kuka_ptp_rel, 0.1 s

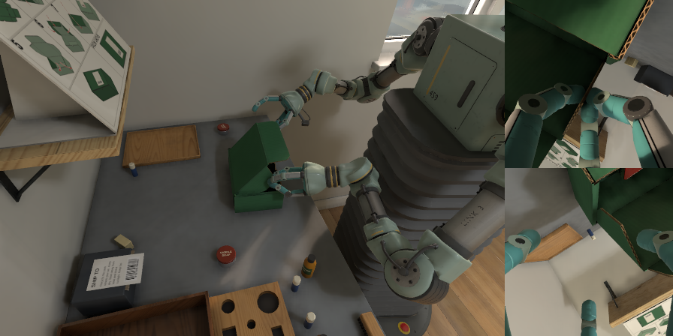R joints 2 41 -8 125 55 -61 0, 507 -254 144, 80 36 -48, 24 55 80, 104, tips 0 -60 147, 52 30 147, -52 30 147. L joints 36 24 -83 119 -3 -97 77, 502 24 121, 95 -16 -28, -15 56 -82, 0, tips 0 5 146, 10 -7 146, -7 -3 146. Torso joints 445. Base. Camera 589 594 696, -3 -74 -67, -100 3 2

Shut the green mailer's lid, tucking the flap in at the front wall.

R: PTP_REL {A1 6.64, A2 1.48, A3 -3.49, A4 -1.85, A5 6.96, A6 -8.45, A7 8.37}
R: GRIP(104.5)
L: GRIP(0.0)
